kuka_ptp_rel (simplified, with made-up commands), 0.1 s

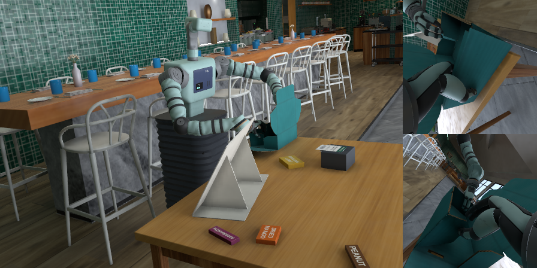R joints 35 34 -31 85 119 -61 -51, 496 -62 71, 10 52 -85, 16 83 53, 30, tips 12 18 104, 18 60 105, 3 60 105. L joints 64 52 -77 89 -114 36 127, 548 140 30, 42 11 -90, -7 99 9, 3, tips 10 -33 102, 15 -49 102, 2 -50 103. Torso joints 252. Base. Camera 1487 -1826 642, -60 76 -26, 80 60 -10

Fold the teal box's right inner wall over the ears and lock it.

R: PTP_REL {A1 -0.39, A2 -0.26, A3 -0.69, A4 1.40, A5 -1.27, A6 0.83, A7 0.78}
R: GRIP(29.1)
L: GRIP(0.5)
